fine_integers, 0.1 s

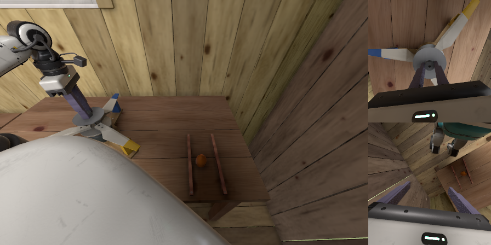R 405 -175 408, 0 0 -100, 0 100 0, 128. L 199 594 153, 0 0 -100, -59 -80 0, 30. Base. Head 37 45. Camera 135 49 478, 56 43 -71, 60 -80 0
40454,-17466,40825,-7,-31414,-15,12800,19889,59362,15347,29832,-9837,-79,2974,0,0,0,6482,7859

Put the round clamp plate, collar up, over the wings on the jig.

40443,-17473,40829,-6,-31418,-14,12800,19949,59283,14947,29835,-9826,-74,76,-13,1,0,6480,7857
